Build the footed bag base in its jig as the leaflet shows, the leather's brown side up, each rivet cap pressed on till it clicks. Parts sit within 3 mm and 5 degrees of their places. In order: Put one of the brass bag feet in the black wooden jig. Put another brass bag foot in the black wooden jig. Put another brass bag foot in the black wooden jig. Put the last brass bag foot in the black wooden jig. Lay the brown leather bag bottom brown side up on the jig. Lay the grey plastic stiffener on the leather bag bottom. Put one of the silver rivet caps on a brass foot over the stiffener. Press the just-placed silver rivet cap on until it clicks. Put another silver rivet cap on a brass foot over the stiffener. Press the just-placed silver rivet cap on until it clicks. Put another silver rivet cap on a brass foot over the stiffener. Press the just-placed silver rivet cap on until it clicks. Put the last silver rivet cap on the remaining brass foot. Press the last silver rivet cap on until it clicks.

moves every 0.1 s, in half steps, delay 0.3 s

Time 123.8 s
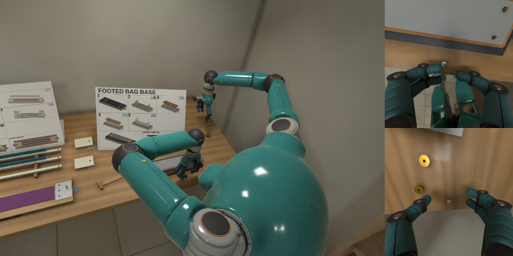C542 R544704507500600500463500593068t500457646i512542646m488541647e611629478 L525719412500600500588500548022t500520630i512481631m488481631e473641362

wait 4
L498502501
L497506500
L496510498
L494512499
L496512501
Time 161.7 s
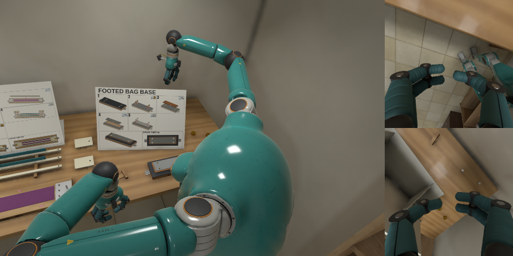C542 R494669523501600499534500594022t500480630i512519631m488519631e565619502 L458706353500600500578500563014t500516629i512485631m488485631e446625283

R498568531502492499500
R497568514503496501500
R499568507
R498570501
R499568498
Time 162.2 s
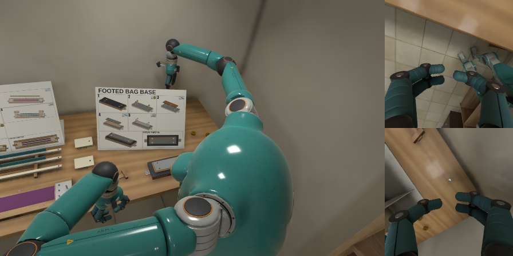C542 R493686538501600500520500598022t500480630i512519631m488519631e558627502 L457706353500600500578500563014t500516629i512485631m488485631e446625283

R500568500
R500570500
R500568500
R500566500
R500554500
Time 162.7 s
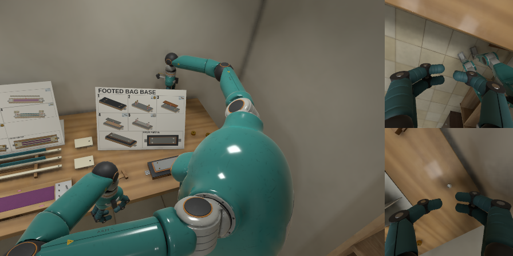C542 R492705539500600500520500598022t500480630i512519631m488519631e557635502 L458706353500600500578500563014t500516629i512485631m488485631e446625283

R500536500
R502520499
R502512499
R500506500
hold
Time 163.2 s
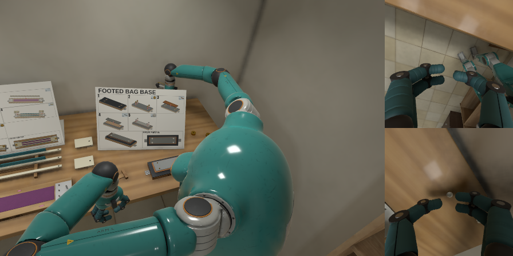C542 R492719539500600500520500598022t500480630i512519631m488519631e555642502 L457706353500600500578500563014t500516629i512485631m488485631e446625283

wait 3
R500502500
R499506498
R499510498
R499512498
R500512500
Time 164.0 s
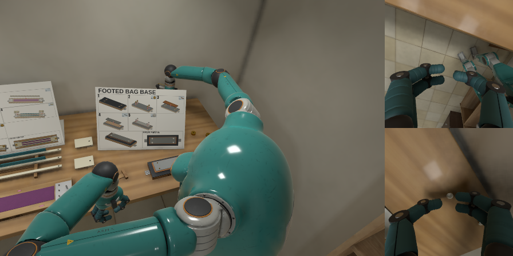C542 R493720539500600500520500598022t500480630i512519631m488519631e555643501 L458706353500600500578500563014t500516629i512485631m488485631e446625283

R500512500
R500512500
R501512497
R501512497
R500512500
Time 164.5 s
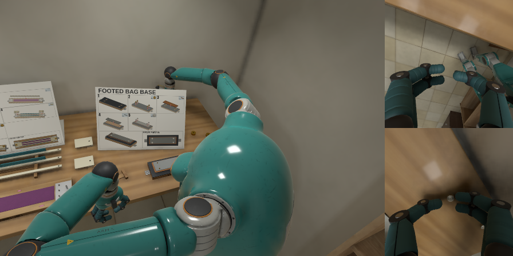C542 R492723539500600500520500598022t500480630i512519631m488519631e554644501 L458706353500600500578500563014t500516629i512485631m488485631e446625283

R498512501
R500512500
R500500500
hold
hold
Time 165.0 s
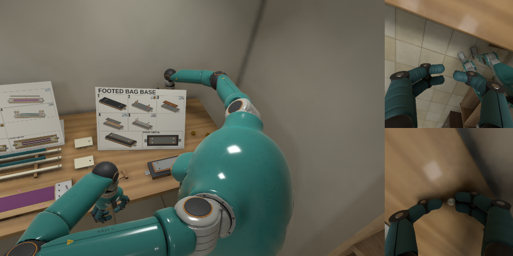C542 R492726538500600500520500598022t500480629i512519631m488519631e554646501 L458706353500600500578500563014t500516629i512485631m488485631e446625283

hold
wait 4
R500502500t500505500i500496500m500496500
Ri500495500m500495500
Rt500505500i500495500m500495500
Rt500503500i500495500m500495500
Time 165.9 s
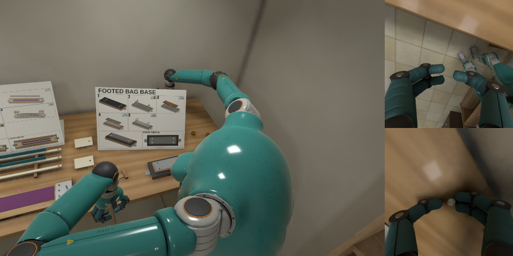C542 R492726538500600500520500598022t500480629i512519631m488519631e554646501 L458706353500600500578500563014t500516629i512485631m488485631e446625283

Rt500503500i500495500m500495500
Rt500503500i500495500m500495500
Rt500503500i500495500m500495500
Rt500499500i500495500m500498500
Rt500500499i500500499m500500499
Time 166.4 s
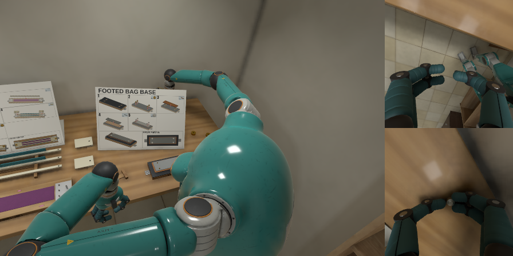C542 R492726538500600500520500598008t500486629i512512631m488512631e554646501 L458706353500600500578500563014t500516629i512485631m488485631e446625283

hold
hold
hold
R500494500
R500486500
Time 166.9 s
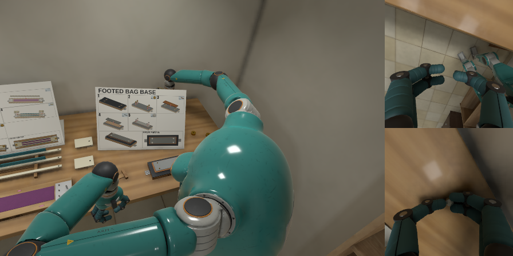C542 R492726538500600500520500598005t500487629i512509630m488509630e554646501 L458706353500600500578500563014t500516629i512485631m488485631e446625283

R500474500i500499500m500499500
R500460500
R500434500
R500410500t500501500
R500394500
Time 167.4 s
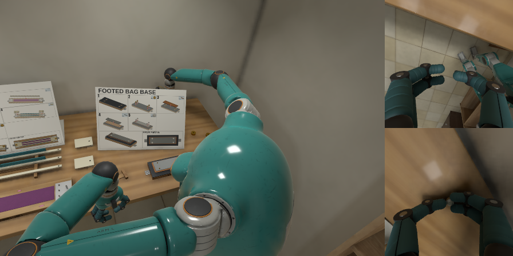C542 R493723538500600500520500598006t500487629i512510630m488510630e555645501 L458706353500600500578500563014t500516629i512485631m488485631e446625283

R500392500
R498390501
R500390500
R500388500
R500390500
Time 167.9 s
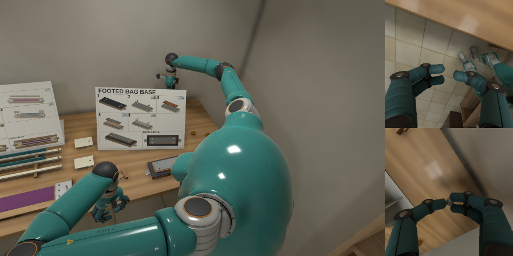C542 R493700538500600501520499598005t500487629i512509630m488510630e558633502 L458706353500600500578500563014t500516629i512485631m488485631e446625283

R500392500
R499392498
R500394485500504500500
R501406465497508499500
R506436435497514499500
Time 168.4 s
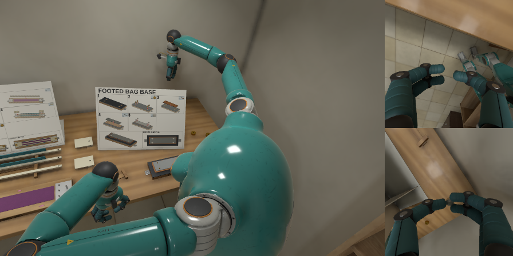C542 R493670538500600500520500598005t500487629i512509630m488510630e557623502 L458706353500600500578500563014t500516629i512485631m488485631e446625283

R507470406500520500500
R513490393500524500500
R513498389498526501500
R511502388497526499500
R509502389497526499500
